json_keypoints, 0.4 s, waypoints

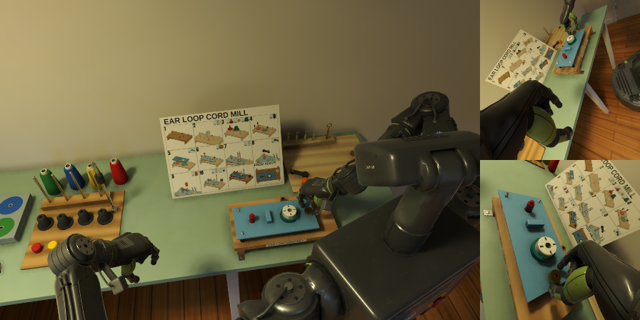R 350 -88 867, -1 0 -100, 93 36 -1, 18, tips 15 24 124, 15 71 126, 7 44 74, -10 41 65, -22 39 60. L 331 431 996, -1 -1 -100, -40 92 0, 25, tips 15 -19 125, 15 -74 125, 7 -44 74, -10 -41 66, -21 -39 60. Base. Camera -144 405 1770, 63 -32 -71, -48 -88 -3
{"right": {"points": [351.6, -88.2, 987.2, 332.5, -95.3, 867.4, 368.1, -81.5, 867.0], "thumb": [14.8, 24.0, 124.2], "index": [14.8, 70.9, 125.8], "middle": [6.5, 43.6, 73.5], "ring": [-9.6, 40.7, 65.4], "little": [-21.7, 38.9, 59.5]}, "left": {"points": [332.2, 432.3, 1116.3, 322.0, 452.1, 996.2, 340.2, 410.8, 996.3], "thumb": [15.1, -18.9, 124.5], "index": [15.2, -74.1, 125.2], "middle": [6.6, -44.0, 74.2], "ring": [-10.0, -40.5, 65.9], "little": [-21.1, -39.2, 59.8]}, "base": [0.0, 0.0, 0.000]}

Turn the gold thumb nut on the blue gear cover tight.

{"right": {"points": [350.7, -86.8, 988.0, 340.6, -103.8, 868.1, 359.7, -70.9, 867.9], "thumb": [15.1, 23.7, 124.3], "index": [14.7, 70.4, 125.8], "middle": [6.5, 43.7, 73.5], "ring": [-9.7, 40.7, 65.4], "little": [-21.5, 39.0, 59.6]}, "left": {"points": [332.1, 432.9, 1116.3, 322.0, 452.6, 996.3, 339.9, 411.7, 996.3], "thumb": [15.4, -19.3, 124.2], "index": [15.2, -74.1, 125.1], "middle": [6.6, -44.0, 74.3], "ring": [-10.1, -40.4, 65.1], "little": [-21.6, -39.1, 59.4]}, "base": [0.2, 0.1, 0.000]}
